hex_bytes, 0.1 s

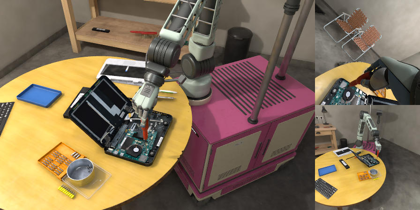R -34 582 598, -10 99 -3, -45 -8 -89, 3, tips 14 33 104, 16 62 108, 5 34 54, -8 32 49, -18 32 45. Camera 1523, 0 66 75, 100 0 0

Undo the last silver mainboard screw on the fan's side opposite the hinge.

7E07F98007E48196A2FFF800800800800800800800800800800800800800800800
